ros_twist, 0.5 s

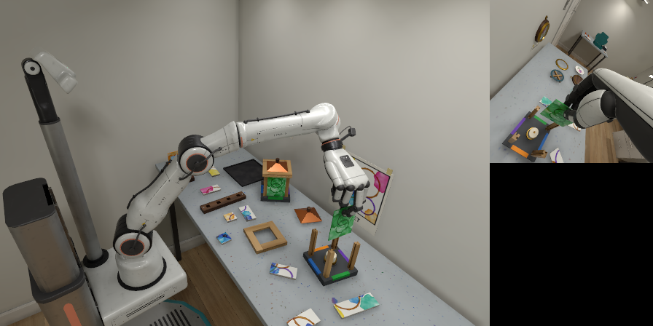R 618 -407 305, -3 -5 -100, -21 -98 6, 0, tips 21 57 176, 34 76 178, 9 76 178, -15 61 79, -31 60 72. Base. Camera -94 -799 903, 53 68 -51, 80 -60 2

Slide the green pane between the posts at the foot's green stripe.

twist: {linear: {x: 0.006, y: -0.050, z: -0.043}, angular: {x: -0.01, y: -0.01, z: -0.20}}
gripper: {position: 0.000}
thumb: {thumb_x: 0.000, thumb_y: 0.000, thumb_z: 0.000}
index: {index_x: 0.000, index_y: 0.000, index_z: 0.000}
middle: {middle_x: 0.000, middle_y: 0.000, middle_z: 0.000}
ring: {ring_x: 0.000, ring_y: 0.000, ring_z: 0.000}
little: {little_x: 0.000, little_y: 0.000, little_z: 0.000}
cmd_vel: {linear: {x: 0.000, y: 0.000}, angular: {z: 0.000}}
